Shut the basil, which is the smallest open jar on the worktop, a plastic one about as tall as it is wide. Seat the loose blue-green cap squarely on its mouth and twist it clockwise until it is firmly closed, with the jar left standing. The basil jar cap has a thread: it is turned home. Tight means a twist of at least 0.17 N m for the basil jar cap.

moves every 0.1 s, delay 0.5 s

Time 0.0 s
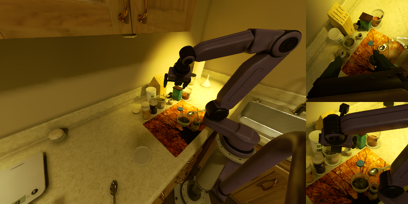C536 R529566380499582557600505494094e596510342

hold
R502502502500499503500
R504504506499497507500
R507510512497494511500
R511517518494492514492
R516524520489492511500
R520531520484493503485
R522536521482495496500
R522540520484496492486
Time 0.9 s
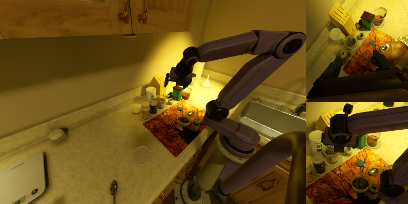C536 R530568382491583556599513497094e600511342

R522542519487496490500
R521543519490496490495
R520543520492496493500
R520543519494496495500
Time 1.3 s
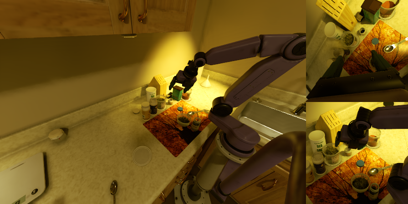C536 R538580391477590537597523504079e610511341

R517541515494497494500
R513537510491498493500
R508530506490499495500
R504522503493499496497
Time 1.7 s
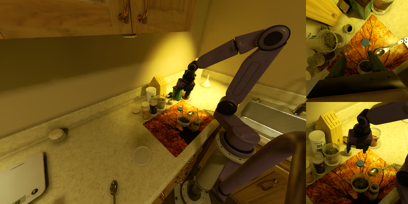C536 R547599400489598518599510506066e598507351

R502513501497499498497
R500505500499500499500
hold
hold
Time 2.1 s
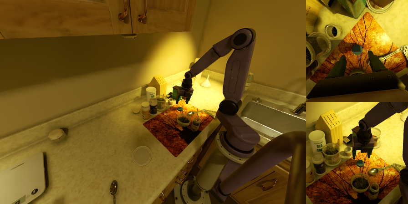C536 R554617406497600505600502510066e587509367

hold
hold
R498507500500500500496
R497515500500500500494
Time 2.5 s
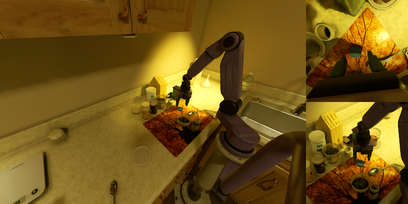C536 R555622406500600500599500510063e582512374

R497518499
R498517499
R499512500
R500508500500500500460
R500504500500500500460
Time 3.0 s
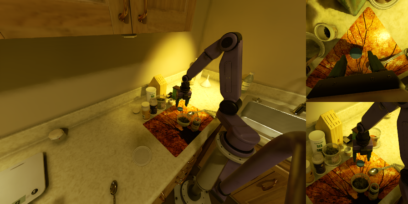C536 R554624406500600500599500510063e581512375

R500502500500500500490
R500502500500500501490
R500500500500500501490
R499490501
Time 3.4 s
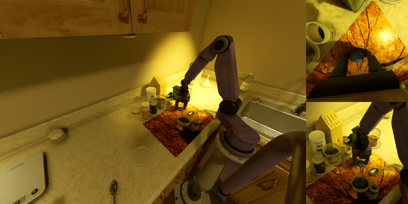C536 R553630406500600500599500510044e576515380

R496477503500498500500
R489468509500496500500
R481466515500493500500
R476475519500491500500
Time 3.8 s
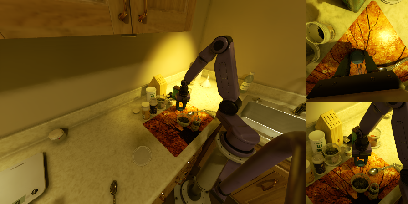C536 R553630406500600500599500510043e576515380

R474488520500491500500
R478498516500493500500
R484502511500495500500
R492502506
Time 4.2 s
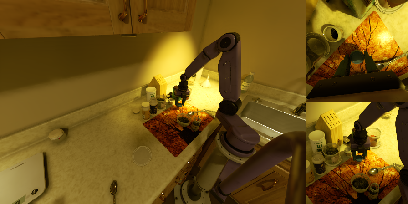C536 R550620409500600500599500514043e579512376

R498501502
hold
hold
R498501506
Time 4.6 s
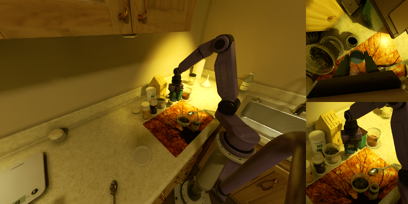C536 R540615416500600500596500526043e575514378

R496502513
R494503516
R494505515
R496506511
R498507507
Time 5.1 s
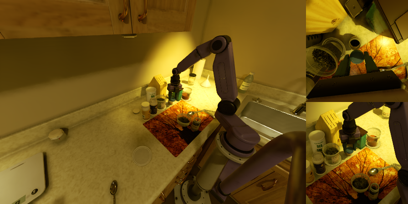C536 R538615417500600500596500527043e574515379

R499506503
R500505501
R500505500
R500505500
